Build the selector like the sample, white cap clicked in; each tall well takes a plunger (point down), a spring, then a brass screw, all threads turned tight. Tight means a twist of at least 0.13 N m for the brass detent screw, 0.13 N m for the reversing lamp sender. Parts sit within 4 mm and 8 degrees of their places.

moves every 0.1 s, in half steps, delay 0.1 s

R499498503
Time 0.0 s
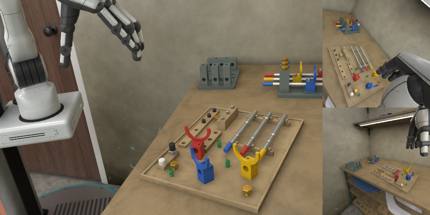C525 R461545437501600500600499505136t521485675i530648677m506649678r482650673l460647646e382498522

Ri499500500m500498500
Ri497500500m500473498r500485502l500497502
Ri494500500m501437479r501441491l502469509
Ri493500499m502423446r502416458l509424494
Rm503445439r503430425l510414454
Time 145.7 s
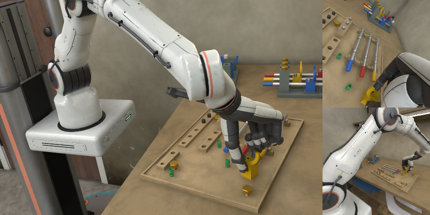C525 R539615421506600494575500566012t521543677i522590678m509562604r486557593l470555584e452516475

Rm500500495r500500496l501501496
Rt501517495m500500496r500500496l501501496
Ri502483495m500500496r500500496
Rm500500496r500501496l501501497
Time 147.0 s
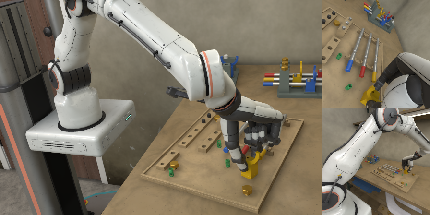C525 R539615421506600494575499566011t522544676i522589677m510564589r486560580l469559573e452516475

R488466503
R468468506
R444478508
R424488511
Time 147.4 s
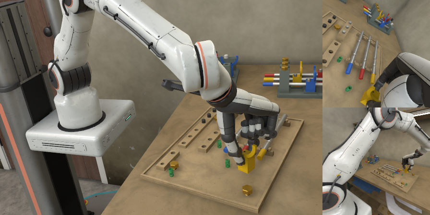C525 R535610422507600493575500566011t521544676i522589677m510564589r485561580l469559572e447511478

R412492514502500499500
R406498515
R406500515500500500500
R416504514
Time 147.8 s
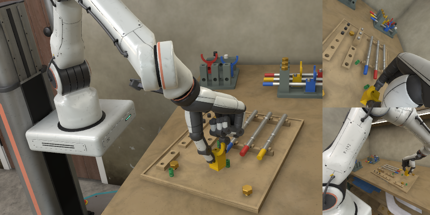C525 R515609424508599493575498566011t521544676i522589677m510564589r485561580l469559572e436504485

R429508513503498501500
R447518509
R467526504
R484526503
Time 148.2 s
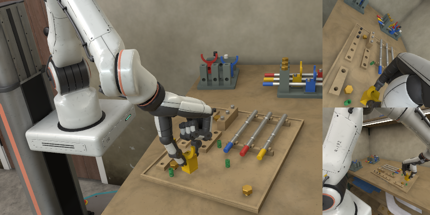C525 R502612426509599493575497566011t521544676i522589677m510564589r485561580l469559572e432502486

R495518503
hold
hold
R498498501
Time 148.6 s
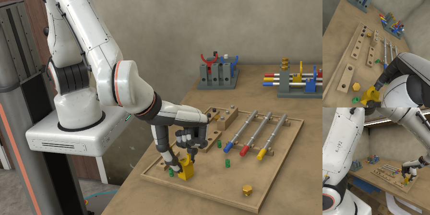C525 R501615427508599494575498567011t521544676i522589677m510564589r485561580l469559572e432502485

hold
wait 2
Rt500508498i501491498
Rt500499500i500499500
Ri500501500
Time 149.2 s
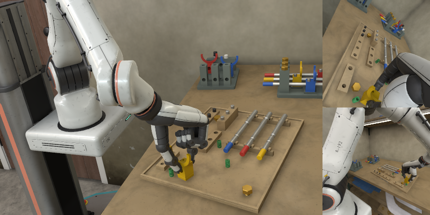C525 R501615427508599494575498567012t521543676i521590678m510564589r485561580l469559572e432502485

Rt500499500i500501500
Rt500499500i500502500
Rt500498500i500502500
Rt500492500i500507500m500499506r500497504l501498503
Rt500493500i500506500r501496505l501496505
Rm499499511r500498509l501497507
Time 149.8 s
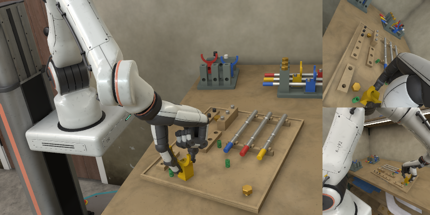C525 R501615427508599494575498567021t521537676i522596678m510563592r485559582l469558574e432502485

Rm499499510r500499506
Rm499500503
Rm500500503r500500503l501500502
Rm500500503r500500503l501500502
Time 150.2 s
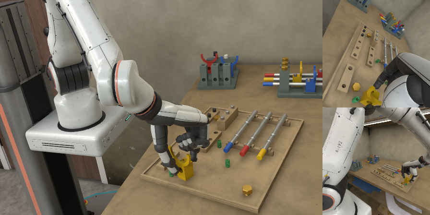C525 R501615427508599494575498567025t521534676i522599678m509562601r486557589l469556580e432502485

Rm500500503r500500503l500500503
Rm500500503r500500503
Rl500500502
hold
R498492501t501501500i500498500m500501500l501500501
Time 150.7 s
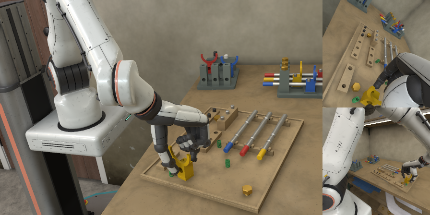C525 R501615427508599494575498567025t521534676i522599678m509561605r486557593l469555584e432502485

R498484501t500505500i500494499m500501498r500500498l501500499
R501474502t500501500i500499500m500501500r500499500l501500500
R501466502t500499500i500501500r500500501l500500501
R500456500r500500501l500500501
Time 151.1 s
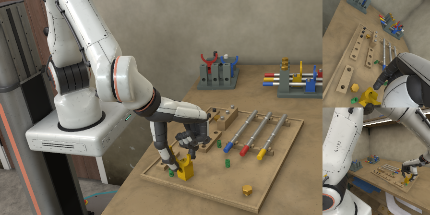C525 R501611427508599494575498566021t521537676i522596678m509562604r486557593l470555584e431501487

R498448501499500503500
R499456503
R502472504
R501486502
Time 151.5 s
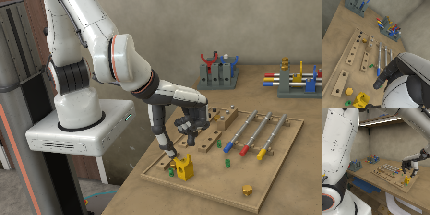C525 R501602427507599493575499567024t521535676i522598678m509562605r486557594l470555585e430500491

R500496500501498502500
hold
R499500503500500500500
R499498503
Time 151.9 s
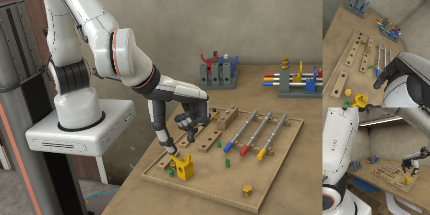C525 R501601427507600493574499567024t521535676i522598678m509562605r486557594l470555585e430500490

hold
R498508501
R498522501
R498532501
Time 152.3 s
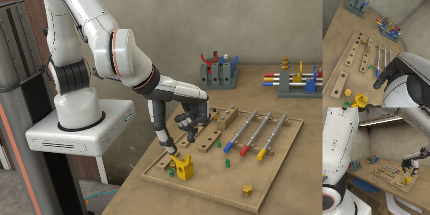C525 R501602427507600493574499567024t521535676i522598678m509562605r486557594l470555585e431500490

R498532501
R498532501
R498534501
R499532503
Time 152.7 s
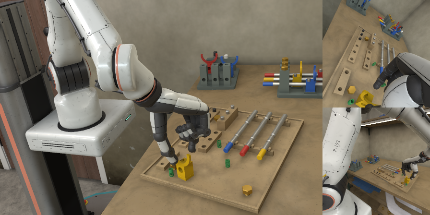C525 R501610427507600494574499567024t521535676i522598678m509562605r486557594l470555585e432502487

R499524503
R498514501
hold
hold
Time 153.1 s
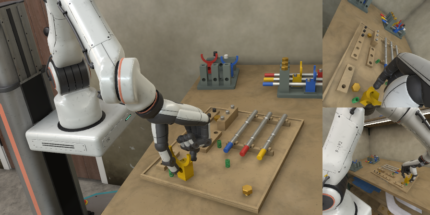C525 R501615427507600494574499567024t521535676i522598678m509562605r486557594l470555585e433502486

R499498503
hold
Rt500504500i499496500
hold
Ri500496500
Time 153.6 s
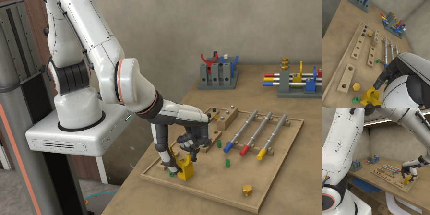C525 R501615427507600493574499567020t521537676i521596678m509562605r486557594l470555585e433502486

Rt500503500i500495500
Ri500495500
Rt500503501i500495500
Ri500495500
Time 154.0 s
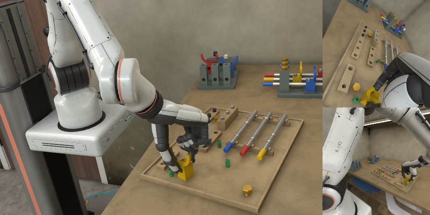C525 R501615427507600493574499567015t522540676i522591678m509562605r486557594l470555585e433502486

Rt500504500i500498500
Rt500503499i500496499
Rt500510497i501490497m500500497r500500497l501501498
Rt501516496i503483495m500499495r500500496l501501496
Rt501519495i503482494r500500496
Rt502519495i503482494m500500495r500500496l501501496
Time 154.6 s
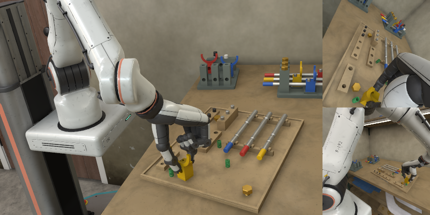C525 R501615427507600493574499567011t521542677i522588678m509562602r486557591l470556582e433502486

Rm500500495r500500496l501501497
Rr500501496l501501497
Rm500500496r500501496l500500497
Rm500500496r500501496l500500497
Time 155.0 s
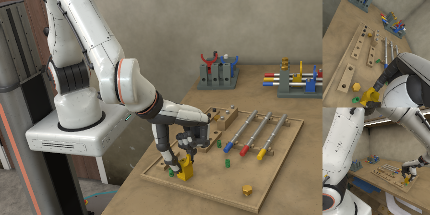C525 R501615427507600493574499567011t521542677i522588678m509562596r486558586l470557578e433502486

Rm500500496r500501496l500501497
Rm500500496r499501496l500501497
hold
Rm500501497r499502498l500501498
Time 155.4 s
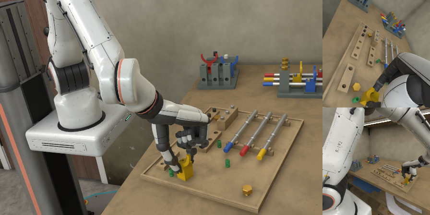C525 R501615427507600493574499567011t521542677i522588678m510562591r486559581l469558574e433502486

hold
hold
R498486501
R499478503500502500500
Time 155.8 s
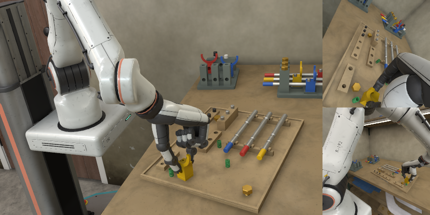C525 R501614427507600493574499567012t521542677i522588678m510563589r485560580l469559572e432502486

R501488502
R502508504499502498500
R501514502
R499508503
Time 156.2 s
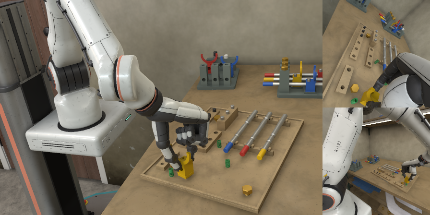C525 R501615427507599493575499566012t521542677i522588678m510563589r485560580l469559572e432502486

R498504501
hold
hold
Rt502515496i502487496m500501500r500501499
Rt501505499i501496499m500501500
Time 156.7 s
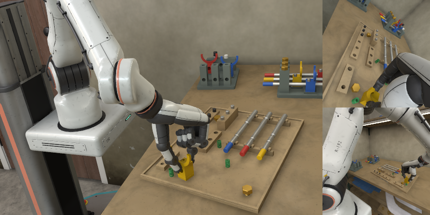C525 R501615427508599493575499566014t522542677i522589678m510564589r486560579l469559572e432502486

Rt500499500i500501500m500499500r500499500
Rt500498500i500501500m500499500r500499500
Rt500498500i500501500
Rt500498500i500502500
Rt500495500i500506500m500500503r500500502l500499502
Rt500494500i499508500m500499507r500499505
Rm499500510l501497507
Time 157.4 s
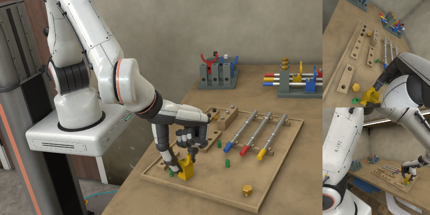C525 R501615427508599493575499566020t521537677i522594678m510563591r486559581l469559573e432502486

Rm499500509r500498509l501498504
Ri500501500m499500503l502497505
Rm500500503r500499506l501498504
Rm500500503r500500503
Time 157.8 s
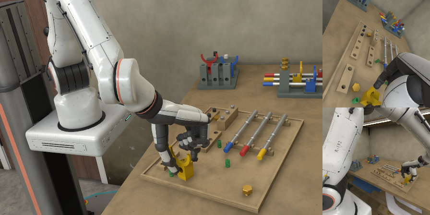C525 R501615427508599493575499566025t521534677i522599678m509562599r486557590l470555579e432502486

Rr500500503l500500503
Rm500500503
Rm500500503l500501502
Rm500500503
hold
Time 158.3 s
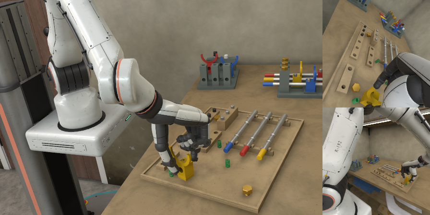C525 R501615427508599493575499566025t521534677i522600678m509561605r486557594l469555584e432502486

hold
R501488502
R501478502
R498468501
R498462501
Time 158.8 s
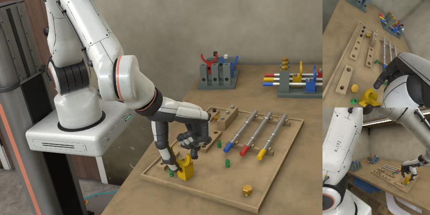C525 R501612427508599493575499566025t521534677i522600678m509561605r486557594l469555584e432501488

R498452501
R498450501501498502500
R500462500
R500482500501498502500
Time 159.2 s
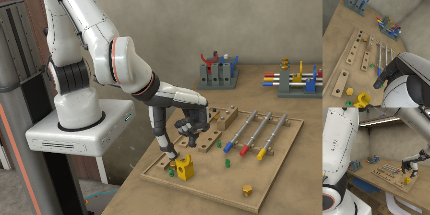C525 R501602427507599493575499566025t521534677i522599678m509561605r486557594l469555584e430500491

R500494500
hold
hold
hold
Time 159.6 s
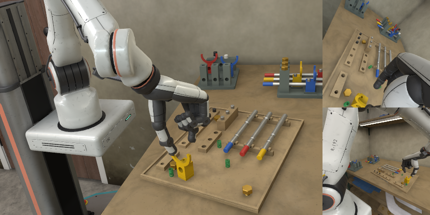C525 R501601427507600493574499567025t521534677i522599678m509561605r486557594l469555584e430500490

R498512501
R496528502
R496534502
R498532501
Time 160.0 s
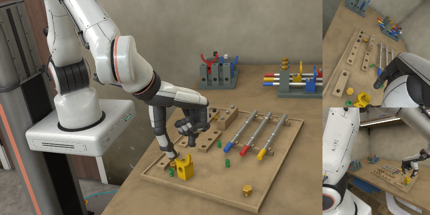C525 R501606427507600493574499567025t521534677i522599678m509561605r486557594l469555584e431501489

R499534503
R499534503
R498526501
R498520501
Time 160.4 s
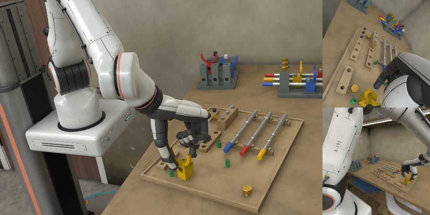C525 R501613427507600493574499567025t521534677i522599678m509561605r486557594l469555584e432502486

hold
R499502503
hold
hold
Rt500503500i500497500
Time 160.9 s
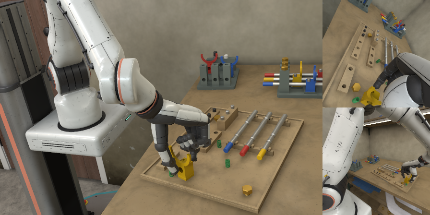C525 R501615427507600493574499567025t521534677i522599678m509561605r486557594l469555584e433502486

Rt500505500i500494500
Rt500505500
Rt500504500i500494500
Rt500504500i500494500
Rt500504500i500494500
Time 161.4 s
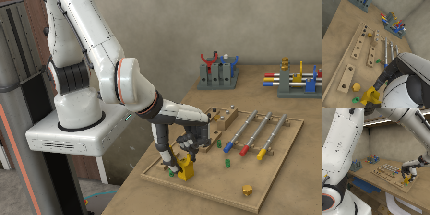C525 R501615427507600493574499567016t522539677i522593678m509562605r486557594l469555584e433502486

Rt500504500i500494500
Rt500501500i500497499
Rt500507498i501491497m500500498r500501498l501500499
Rt501514496i502485495m500499495r500500496l501501496
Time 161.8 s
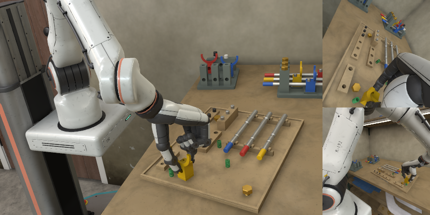C525 R501615427507600493574499567013t522541677i522589679m509562605r486557594l470555584e433502486

Rt502519494i503482494r500500496
Rm500500495r500500496l501501496
Rt501519495i503482495m500500495r500500496l501501497
Rt501518495r500500496l501501497
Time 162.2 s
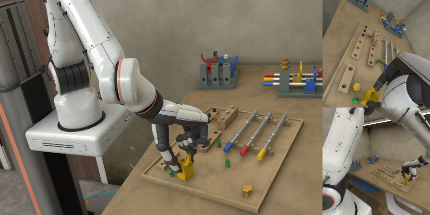C525 R501615427507600493574499567011t522543676i522588678m509561599r486557589l470556579e433502486

Rm500500496r500501496l500501497
Rm500500496r500501496l500501497
hold
Rt502518495i502481494m500500496r499501496l500501497
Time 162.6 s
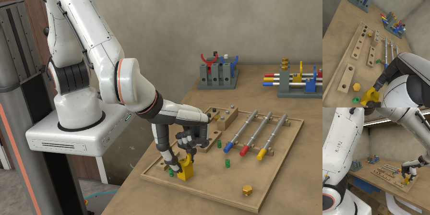C525 R501615427507600493574499567011t521543676i522588678m509562594r486558584l470558575e433502486

hold
Rm500501497r499502498
hold
R500496500m500502498r500502499l500501499
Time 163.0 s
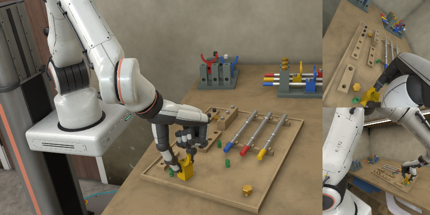C525 R501615427507600493574499567011t521543676i522588678m510562590r486559581l469559573e433502486

R500486500
R499478503
R499490503499500498500
R499508503498500496500
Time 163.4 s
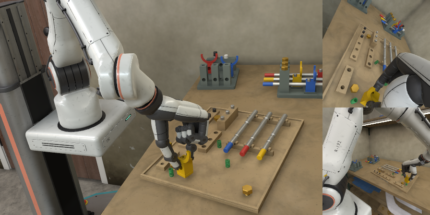C525 R501613427507599493574499567012t521543676i522588678m510564589r486560580l469560572e432502487

R499514503
R499510503
hold
hold
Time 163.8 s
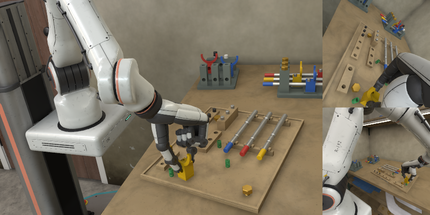C525 R501615427508599493574499567012t521543676i522588678m510564589r486560580l469560572e432502486

hold
Rt501514497i502486496
Rt501505499i501495499
Rt500499500i500501500
Rt500499500i500501500
Rt500498500i500502500
Rt500498500i499502500
Rt500494500i499507500m500499502r500499502l500499502
Rt500493500i500509500m500500503r500498506
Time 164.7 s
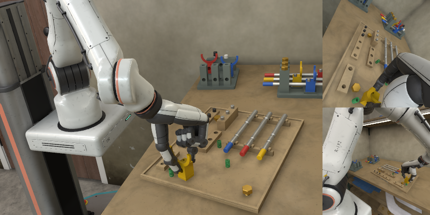C525 R501615427508599493574499567019t521538677i521593679m510564589r486560580l469560572e432502486

Rt500495500m499498510r500498505l500498505
Rt500499500i500503499m499499506r500498510l501497508
Rm499500509r500499507l501499505
Rr500499506l500501504
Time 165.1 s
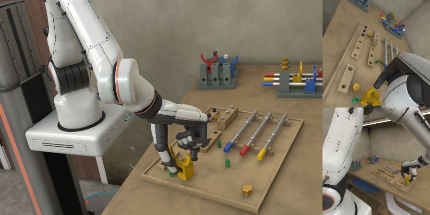C525 R501615427508599493574499567026t521534677i521600678m509562598r486557591l469556580e432502486

Rm500502505r500500503l501500502
Rm500500503l500500502
Rm500500503
Rl500499502
Rm500500502l501499501
Rl501499501
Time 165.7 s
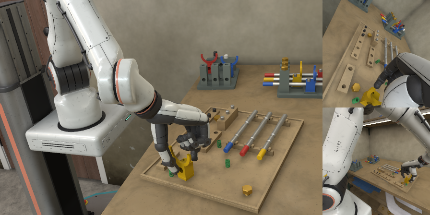C525 R501615427508599493574499567026t521534677i521600678m509562605r486557594l470556584e432502486

Rl501499501
Ri500498500
R498490501t500503500
R498478501t500501500i500499500
R499468503t500504500i500497500
R501460502t500498500i500499500
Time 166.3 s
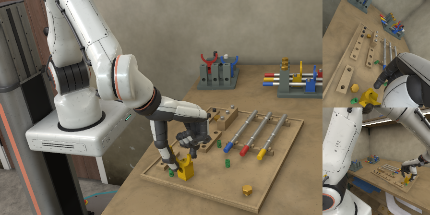C525 R501611427509599492574499567023t521536677i522599678m509562605r486557594l470555585e431501488

R500452500t500498500
R497452499501500502500
R499464498502500504500
R500480500
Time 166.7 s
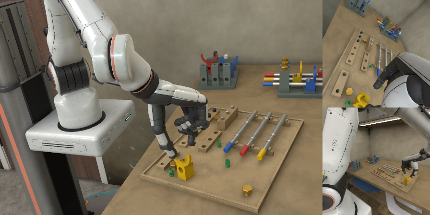C525 R501602427508599493574499567025t521534677i522599678m509562605r486557594l470555585e430500491

hold
hold
hold
hold
R498514501
